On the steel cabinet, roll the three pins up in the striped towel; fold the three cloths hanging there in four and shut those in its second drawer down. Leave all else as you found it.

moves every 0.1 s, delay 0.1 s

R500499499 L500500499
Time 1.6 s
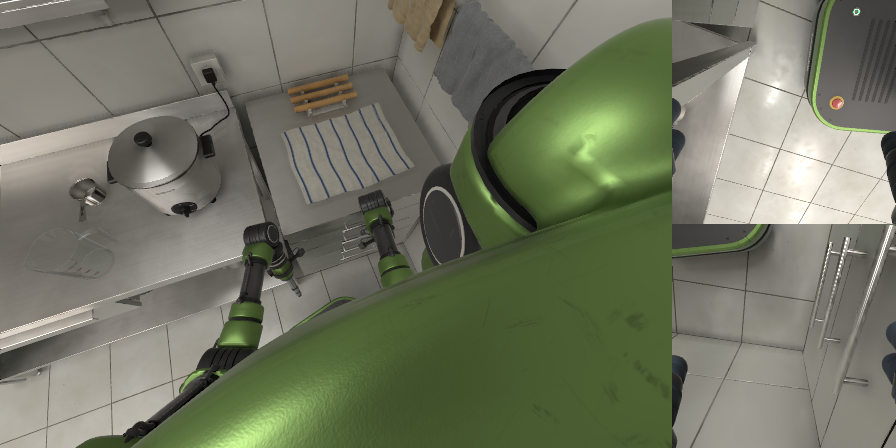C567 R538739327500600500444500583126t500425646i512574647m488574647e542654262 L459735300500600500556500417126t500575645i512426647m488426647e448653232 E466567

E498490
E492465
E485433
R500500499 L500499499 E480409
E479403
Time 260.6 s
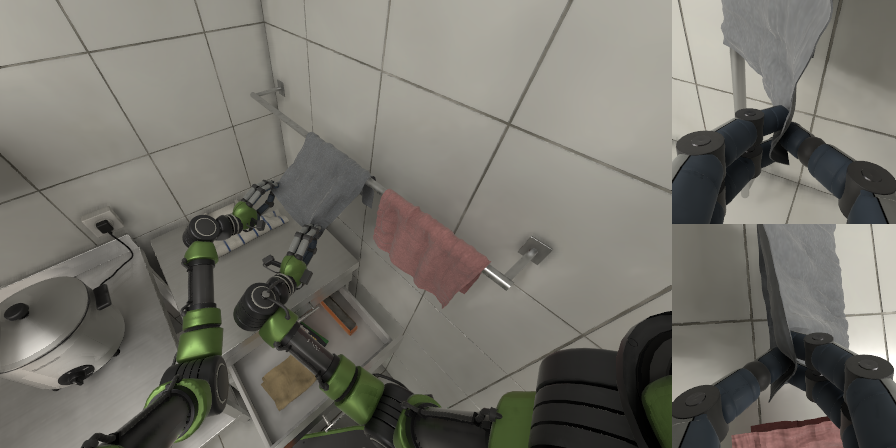C548 R483633361538482591485402487000t500496645i512504647m488504648e528656265 L450633403560474576521596517000t500505646i512495648m488496647e434650276 E492548

R473491481488495513500 L472491482495496506500
R472492481489495512500 L471492481494495506500
R471493481491496511500 L471493481494495507500
R471493481493497510500 L471494481494494507500
R471495481494498509500 L471495481494494507500
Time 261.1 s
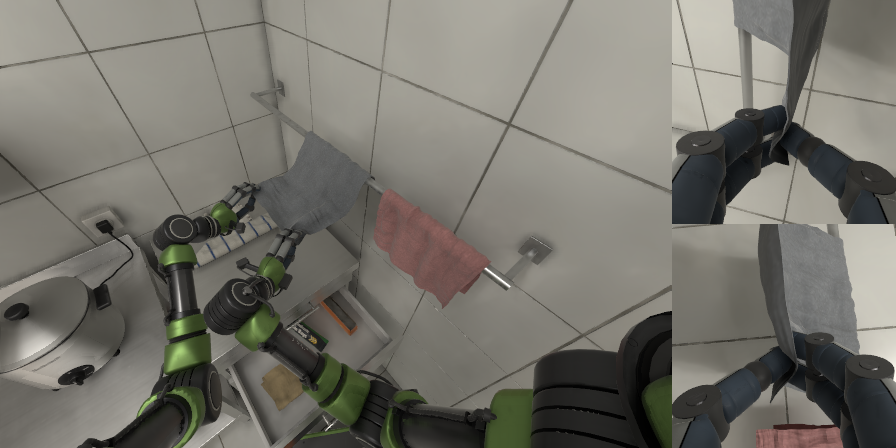C548 R472631354534501594501400500000t500497645i512505647m488505648e521653266 L439631397557484581512599511000t500505646i512495648m488496647e431652272 E492548

R471495481494498508500 L471495481494494507500
R471495481494498508500 L471495481494494507500
R471495481494498508500 L471495481494494507500
R471495481494499508500 L471495481494494507500
R472496481494499508500 L471495482494494507500
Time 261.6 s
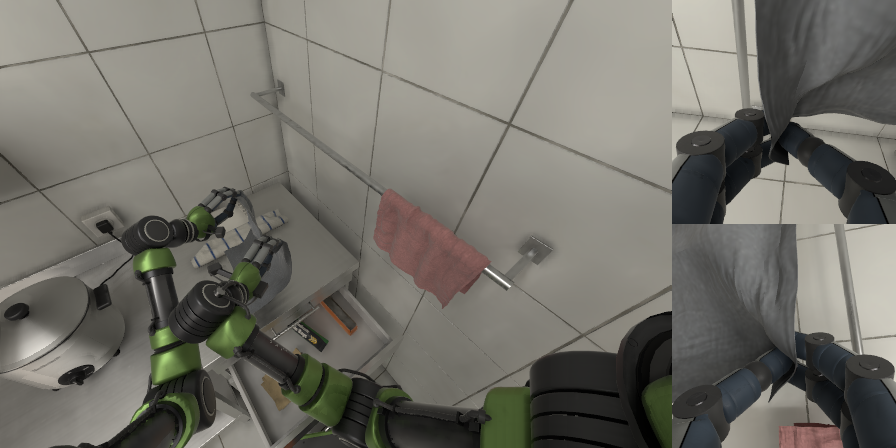C548 R460630347531512594512401509000t500497645i512505647m488505648e513649267 L427630390551496586502600503000t500504646i512495648m488496647e429652270 E492548

R474495482495499508500 L473495483495495507500
R477496484495498507500 L477495485496495506500
R482497488496498505500 L482496488497496505500
R488498491497499504500 L488497491497497503500
R494498494
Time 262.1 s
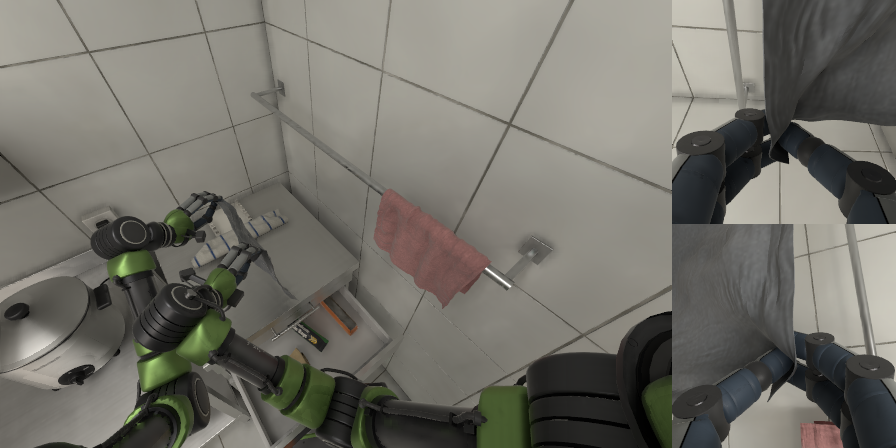C548 R450629341527521594521403516000t500497645i512505647m488505648e507646267 L417628384545506589494600496000t500504646i512495648m488496647e427652269 E492548

hold
hold
hold
hold
hold
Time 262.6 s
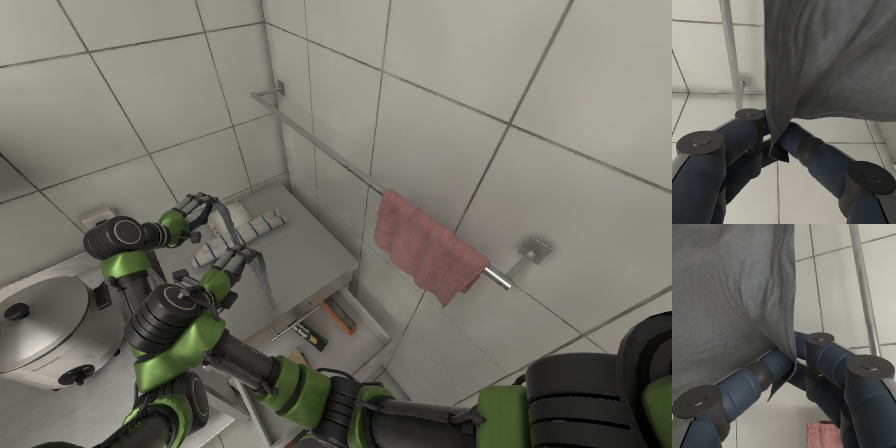C548 R449629340527523594522404517000t500497645i512505647m488505648e506646267 L415628383544508590493600495000t500504646i512495648m488496647e426652269 E492548

R502499499
L502499500
hold
R502499499
L502499499
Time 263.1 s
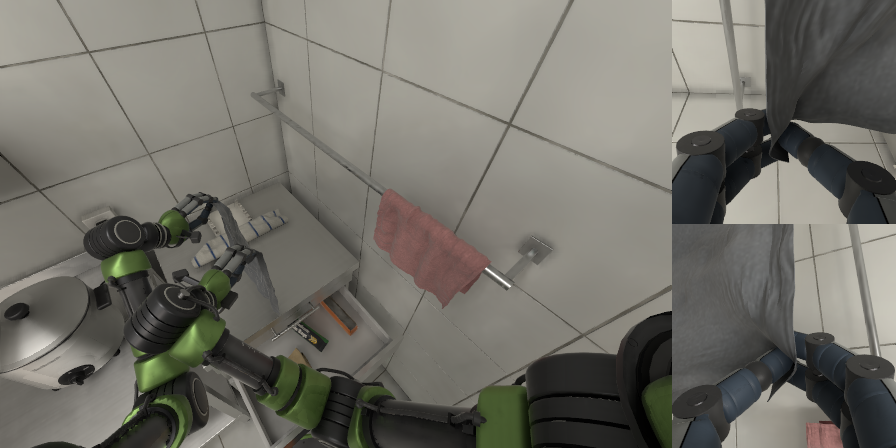C548 R449629340527523594522404517000t500497645i512505647m488505648e506646267 L415628383544508590493600495000t500504646i512495648m488496647e426652269 E492548

hold
hold
hold
hold
hold
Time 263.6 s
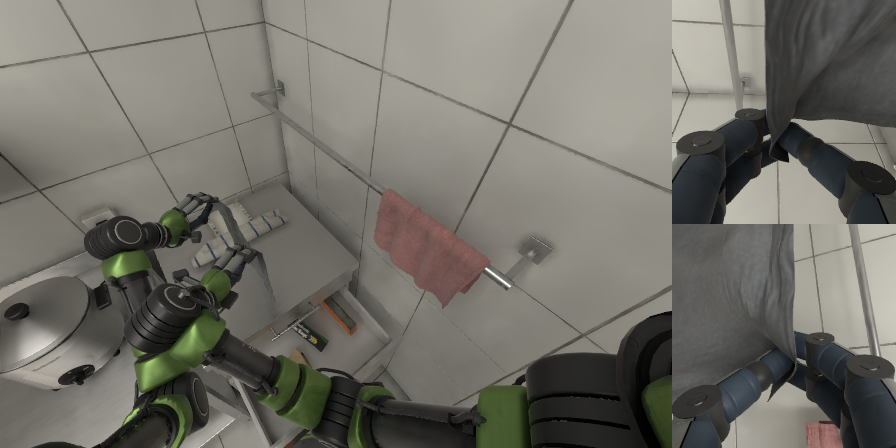C548 R449629340527523594522404517000t500497645i512505647m488505648e506646267 L415628383544508590493600495000t500504646i512495648m488496647e426652269 E492548

hold
hold
hold
hold
hold
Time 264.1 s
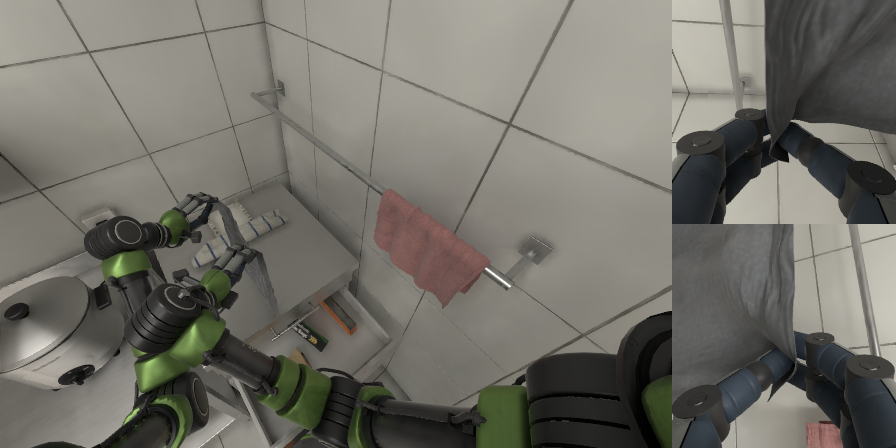C548 R449629340527523594522404517000t500497645i512505647m488505648e506646267 L415628383544508590493600495000t500504646i512495648m488496647e426652269 E492548

hold
hold
hold
hold
hold
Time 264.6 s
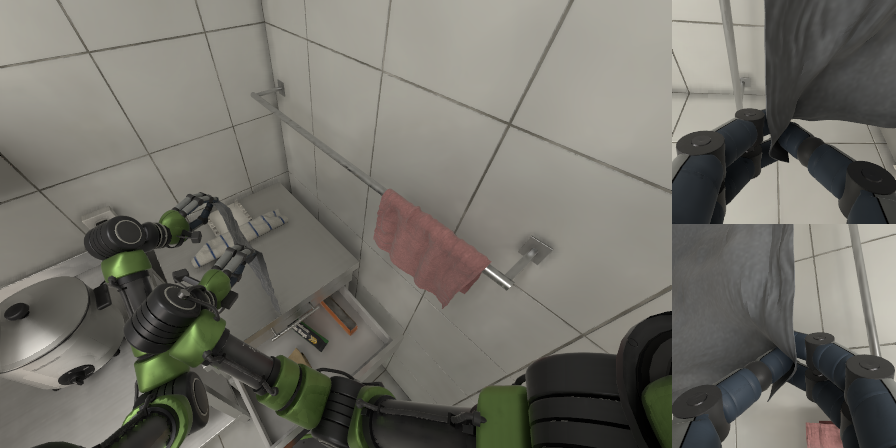C548 R449629340527523594522404517000t500497645i512505647m488505648e506646267 L415628383544508590493600495000t500504646i512495648m488496647e426652269 E492548

hold
hold
hold
hold
hold
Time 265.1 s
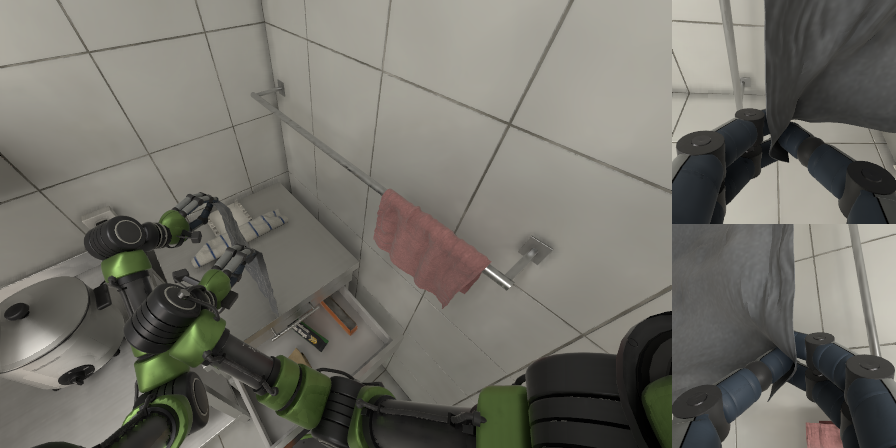C548 R449629340527523594522404517000t500497645i512505647m488505648e506646267 L415628383544508590493600495000t500504646i512495648m488496647e426652269 E492548

hold
hold
hold
hold
hold
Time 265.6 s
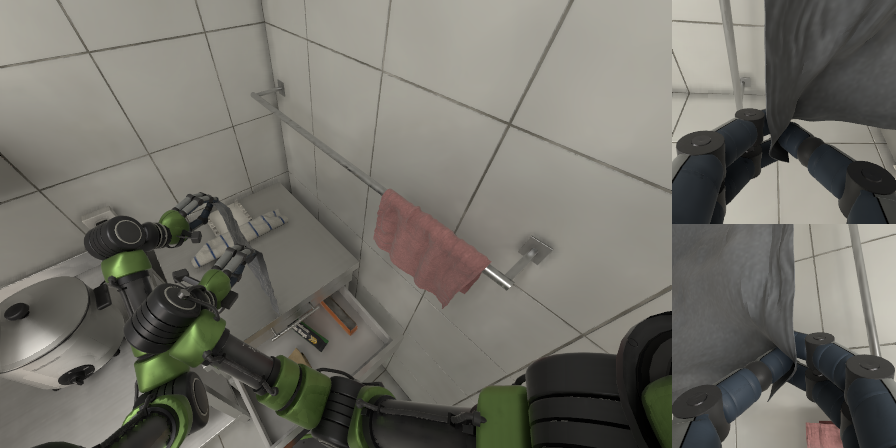C548 R449629340527523594522404517000t500497645i512505647m488505648e506646267 L415628383544508590493600495000t500504646i512495648m488496647e426652269 E492548

hold
hold
hold
hold
hold
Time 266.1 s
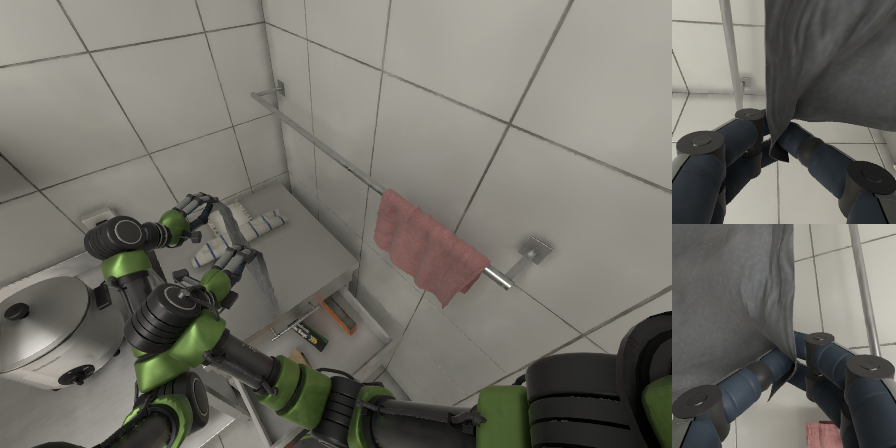C548 R449629340527523594522404517000t500497645i512505647m488505648e506646267 L415628383544508590493600495000t500504646i512495648m488496647e426652269 E492548

hold
hold
hold
R503501499 L503501499500500501500
R504504499499500502500 L504503500499500502500
R507508500497500503500 L506508501498501504500
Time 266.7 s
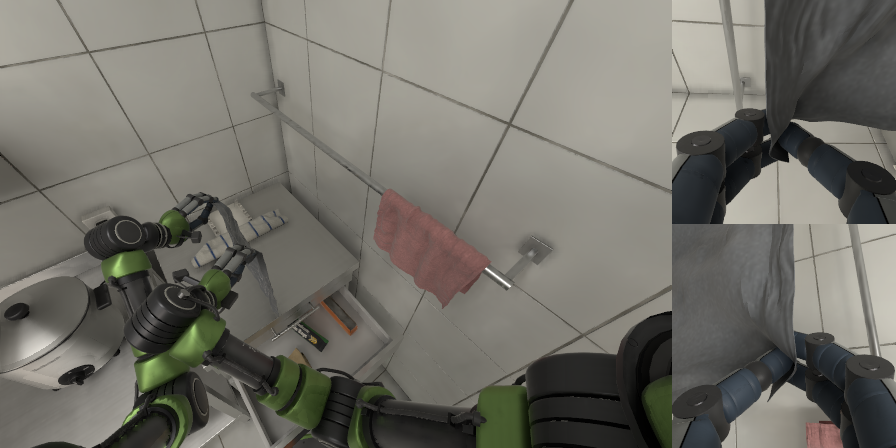C548 R449629340527523594523404517000t500497645i512505647m488505648e507646266 L416629383544508590493600495000t500504646i512495648m488496647e427652269 E492548

R509512502496500505500 L508512503496501505500
R512517504495501506500 L511517504495502506500
R514520505494501507500 L514519506494502507500
R516522507494502507500 L516521508493502508500
R518523509493502508500 L518522510493502508500
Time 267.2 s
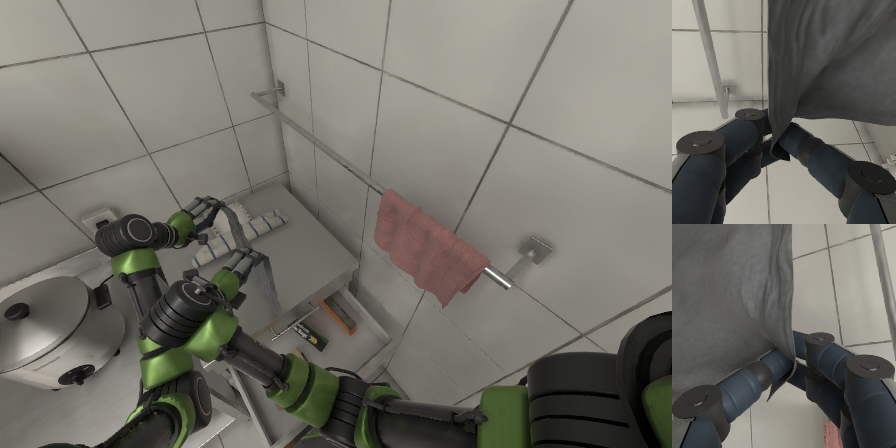C548 R453636342526532591530408523000t500497645i512505648m488505648e511649267 L419636385545518588484598488000t500504646i512495648m488496647e428652270 E492548

R521523512493503507500 L521523513493502508500
R523524515493503507500 L523523515493502509500
R525523517493503507500 L524523516493501509500
R526524518493503506500 L525523517493501509500
R526523518493503506500 L526523518493501508500
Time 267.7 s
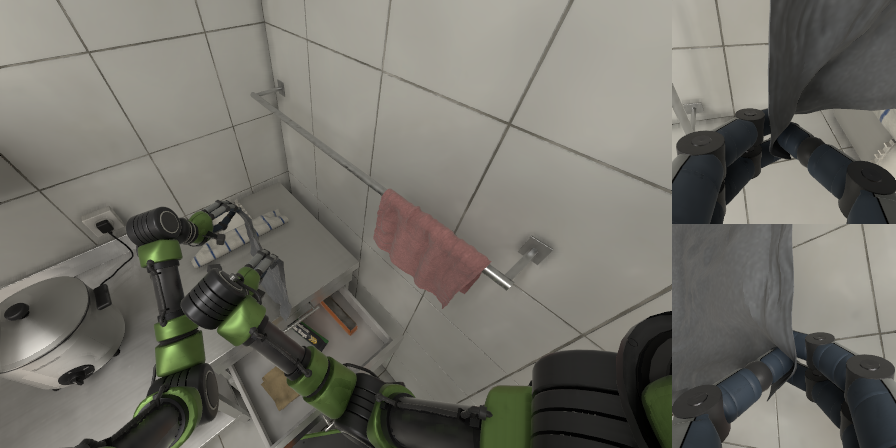C548 R461646348526543587540414531000t500497645i512505648m488505648e519652269 L428646391544531584473594479000t500504646i512495648m488495647e432651275 E492548

R525524518493503506500 L526523518493501508500
R525524518493504506500 L526524518493501508500
R525524517493504505500 L525524518494501508500
R525525517493504504500 L525524517495501507500
R524525517493504504500 L525525517495500507500
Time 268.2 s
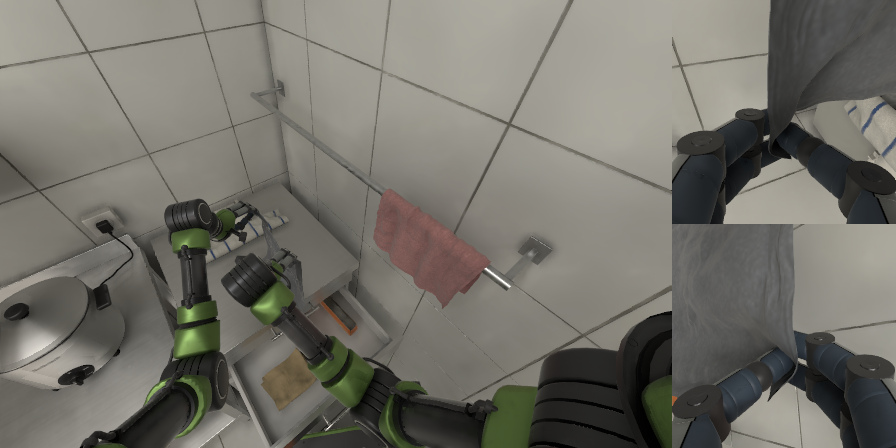C548 R471656356527553580547420537000t500497645i512505648m488504648e525654271 L437656399541543580463588471000t500504646i512495648m488495647e436648280 E492548

R524525517493504503500 L524525517495500506500
R524526517493505503500 L524525517495500506500
R524526517493505502500 L524525516495500506500
R523526517493505503500 L524524516496500506500
R521524515494504502500 L522523515496500506500
